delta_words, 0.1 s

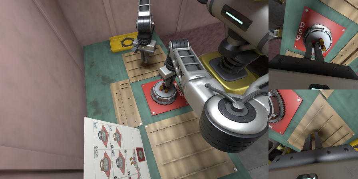R 15 507 531, 0 100 1, -93 0 38, 11. L 126 505 355, 0 100 1, -90 1 -44, 11. Base. Camera 599, -8 84 54, 100 9 0

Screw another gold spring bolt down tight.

R right 0 close 11 L near 1 cw 27 close 11 B500500500
